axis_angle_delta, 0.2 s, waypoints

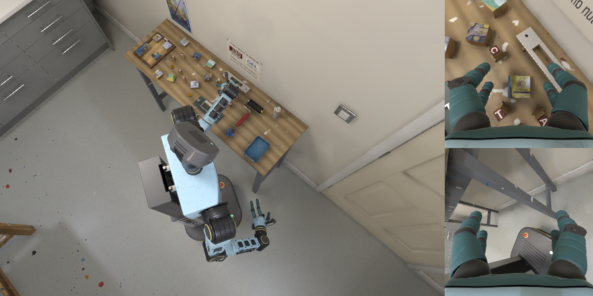R 301 -174 692, 33 77 -54, 36 -63 -69, 112, tips 19 -66 131, 19 66 131, -19 66 131, -19 -66 131. L 355 549 882, 8 62 -78, 99 -13 0, 90, tips 19 53 132, 19 -53 131, -19 -54 132, -19 53 131. Base. Camera 115 -297 2324, 6 32 -95, 95 -32 -5

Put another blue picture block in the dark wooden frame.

right position: 0.0 0.0 0.0; thumb: 0.0 0.0 0.0; index: 0.0 0.0 0.0; middle: 0.0 0.0 0.0; ring: 0.0 0.0 0.0
left position: 0.1 -0.1 -2.4; rotation: -0.17 -0.63 -0.76 0.2; gripper: 7.1; thumb: 0.0 -1.0 0.0; index: 0.0 1.1 0.0; middle: 0.0 1.0 0.0; ring: 0.0 -1.1 0.0
base: 0.0 0.0 0.0
